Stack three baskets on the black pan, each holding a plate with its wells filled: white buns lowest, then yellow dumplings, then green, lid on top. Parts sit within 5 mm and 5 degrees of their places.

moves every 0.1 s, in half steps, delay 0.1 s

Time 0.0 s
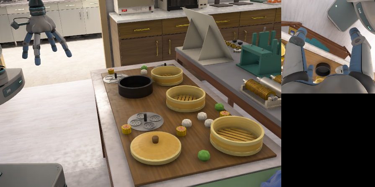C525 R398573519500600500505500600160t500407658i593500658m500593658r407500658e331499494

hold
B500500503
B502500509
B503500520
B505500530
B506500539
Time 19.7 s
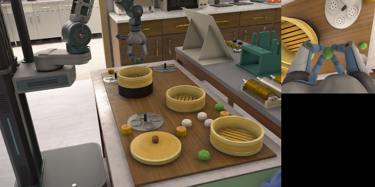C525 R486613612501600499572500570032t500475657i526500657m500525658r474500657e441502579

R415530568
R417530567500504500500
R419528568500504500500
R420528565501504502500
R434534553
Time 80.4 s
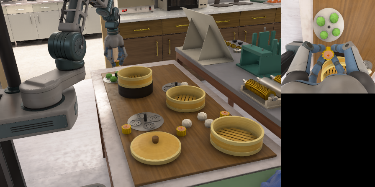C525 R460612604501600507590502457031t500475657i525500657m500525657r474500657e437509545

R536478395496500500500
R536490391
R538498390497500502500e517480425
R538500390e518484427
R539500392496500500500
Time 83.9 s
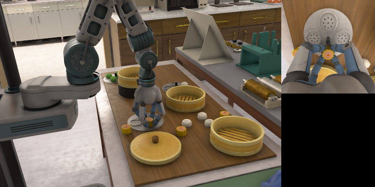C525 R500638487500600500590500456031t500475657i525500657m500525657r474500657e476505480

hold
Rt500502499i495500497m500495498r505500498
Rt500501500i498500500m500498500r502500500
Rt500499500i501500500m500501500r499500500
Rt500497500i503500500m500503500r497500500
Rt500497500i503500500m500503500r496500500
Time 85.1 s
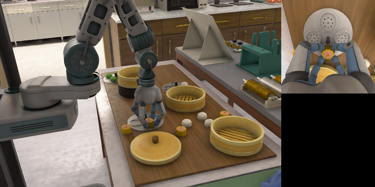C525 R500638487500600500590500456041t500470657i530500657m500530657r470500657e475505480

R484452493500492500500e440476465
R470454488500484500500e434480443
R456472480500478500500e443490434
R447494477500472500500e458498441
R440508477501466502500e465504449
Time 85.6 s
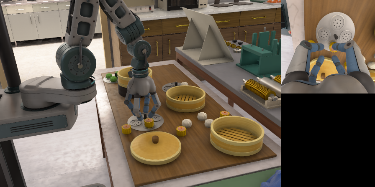C525 R493628484501600500595499468042t500470657i531500657m500531657r469500657e461500469

R436512477501464502500e465504456
R440514480501468502500e469506467
R448516482500474500500e473506478
R467514487500482500500e483506487
R485506495
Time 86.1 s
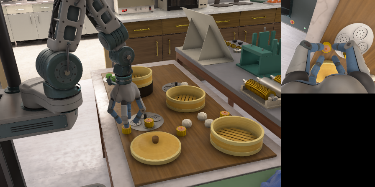C525 R478631478501600500600499495042t500470657i531500657m500531657r469500657e452502459

Rt500499500
hold
hold
R502514499t500498500i502500500m500502500r498500500
R502528499501500502500e523518512
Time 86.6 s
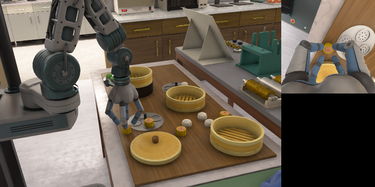C525 R477632478500600500600500497043t500469657i531500657m500531657r469500657e452502458

R500536500r499500500e523526512
R499534498e517524509
R500522500e510516506
hold
hold
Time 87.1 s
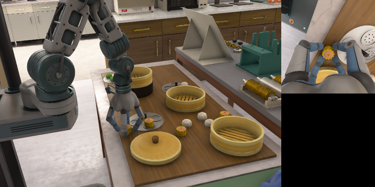C525 R478639478499600500600501497046t500467657i532500657m500532658r468500657e456507461

hold
hold
Rt500511500i489500500m500488500r512500500
hold
Rt500511500i489500500m500488500r512500500
Rt500500499i499500499m500498499r501500499
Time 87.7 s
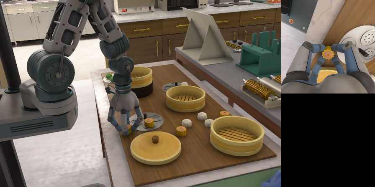C525 R478639478500600500600500497032t500475658i526500658m500526658r475500658e456507461

Rt500502498i494500496m500494496r506500496
Rt500503497i493500495m500492495r507500495
R500492500m500493496
R500480500i494500497r506500497e476492486
R506466506i494500498e465490476
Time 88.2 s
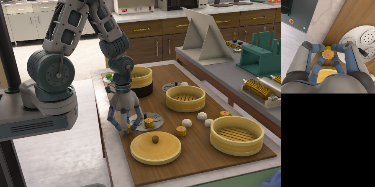C525 R478639478500600500600500497031t500475657i526500657m500525657r475500657e456507461

R519454517500502500500e469490479
R540454532
R560464546500504500500
R572474555
R577480560500504500500
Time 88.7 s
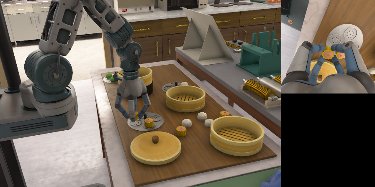C525 R487628485500600500600500495031t500475656i526500657m500525657r475500657e452505458

R576490558500504500500
R571504554499504498500
R557520546
R540536532500502500500
R524544518
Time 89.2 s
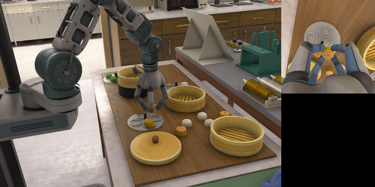C525 R504628498500600500600500492031t500475656i526500657m500525657r475500657e464510469

R511542507
R501534502501500497500
R497524499
R499514498
R500506500
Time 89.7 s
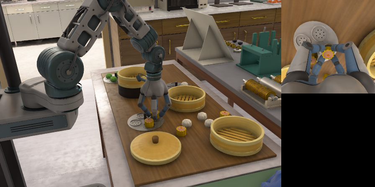C525 R507638501500600500600500491031t500475656i526500657m500525657r475500657e471516474

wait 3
Rt500501500i497500499m500497499r503500499
Rt500499500i501500500m500499500r499500500
Rt500498500i502500500m500502500r498500500
Rt500497500i503500500m500503500r497500500
hold
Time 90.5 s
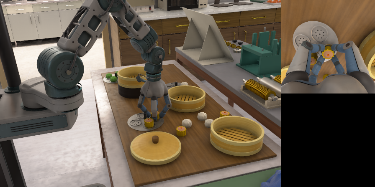C525 R507638501500600500600500491034t500473657i527500657m500526657r474500657e471516474

Rm500503500r498500500
Rt500499500i502500500m500503500r498500500
Rt500498500r498500500
R500488500r498500500
R500468500t500499501r498500501
R511454498500502500500i501500501
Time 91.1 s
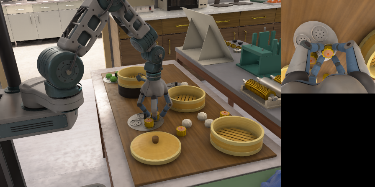C525 R507637501500600500600500491042t500470657i530500657m500530657r470500657e471516474

R533448497500504500500m500501500
R565456497500506500500e513504486
R592470495500508500500
R608480490500512500500
R614484493500512500500
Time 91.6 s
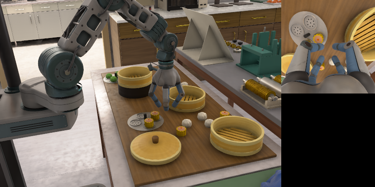C525 R522626500500600500599500486042t500470658i531500658m500531657r469500658e472515470

R613490492500512500500
R613500492500512500500
R612510493499512498500
R613518494499512498500
R613522494499512498500
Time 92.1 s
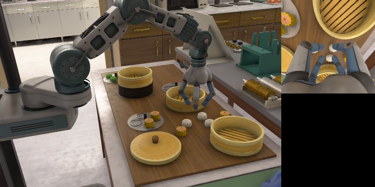C525 R552625497499600500597501475043t500470658i531500658m500531657r469500658e490526474

R613522494501512497500
R599522495501510497500
R580524495501508497500
R552520497
R523510500498502497500
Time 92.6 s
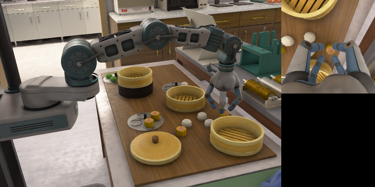C525 R576630496499600501594501467043t500470658i531500658m500531657r469500658e508549480

hold
hold
hold
R500514500
R500528500
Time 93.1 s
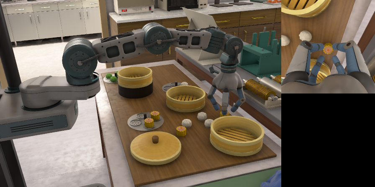C525 R579632496500600500594500466043t500470658i531500658m500531657r469500658e509553482

R500538500
R501536502
R503520501502500499500
R500506500
hold
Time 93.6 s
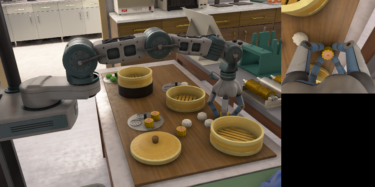C525 R579639496500600500594500466043t500470658i531500658m500531657r469500658e509558483

R500500500
hold
hold
Rt500512500i487500500m500489500r513500500
hold
Rt500511499i488500499m500488500r512500499
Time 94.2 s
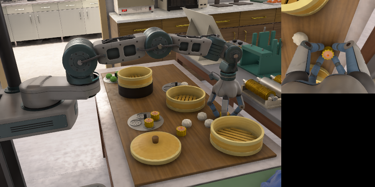C525 R579639496500600500594500466039t500472658i529500658m500530657r471500658e509558482

Rt500503498i496500497m500497498r504500497
Rt500505496i491500494m500492495r509500494
Rt500506496r510500494
R500492500i491500496e497502495
R500478500t500505498r509500497
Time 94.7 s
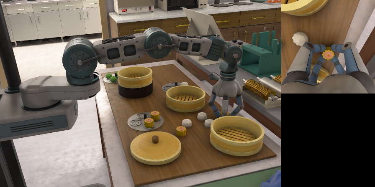C525 R579639496500600500594500466031t500476658i525500658m500526657r475500658e509558482

R490466499
R471454498500498500500
R445454497500496500500
R419462496500494500500
R401476498501492502500
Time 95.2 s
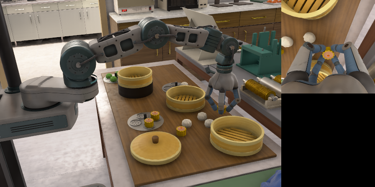C525 R575632496501600500594499467031t500476657i525500657m500526657r475500658e505545478

R394486497499492503500
R394494497499492503500
R395498499499490503500e436448477
R394498497501490502500
R393496495501492502500
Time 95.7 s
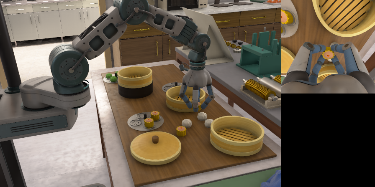C525 R546627495501600500597499475031t500476657i525500657m500526657r475500658e488525472

R394496497499492503500
R395496499499492503500
R397496498499492503500
R397496498501492502500
R397498498501490502500
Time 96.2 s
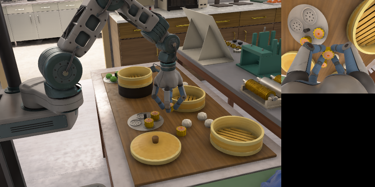C525 R518626494501600500598499482031t500476657i525500657m500526657r475500658e471513467

R396498496499490503500
R401504498499492503500e449482488
R413514498499494503500e458490492
R432528498501494502500
R458542499
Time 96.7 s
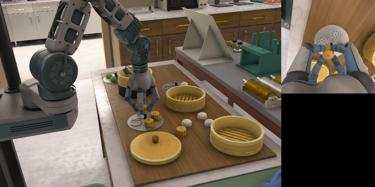C525 R492627493501600500599499490031t500476657i525500657m500526657r475500658e456507464

R478548499
R493546500
R498534501
R500516500
hold
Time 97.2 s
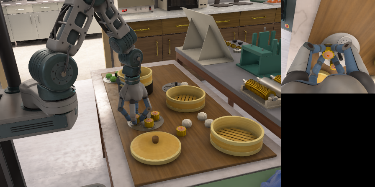C525 R486638493500600500600500491031t500476657i525500657m500526657r475500658e459510469

hold
Rt500502499i496500499m500496499r505500498
Rt500501500i501500500m500501500r501500500
Rt500498500i502500500m500502500r498500500
Rt500496500i504500500m500504500r496500500
Rt500493500i505500500m500506500r494500500
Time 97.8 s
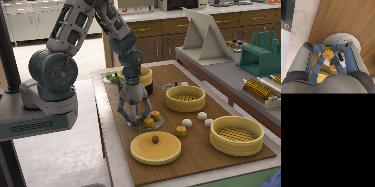C525 R486638493500600501600500491033t500475658i526500658m500528658r474500658e459511469

Rm500505500r495500500
Rt500497500m500501500
Rr499500500
R500488500r500500499
R500468500r501500499
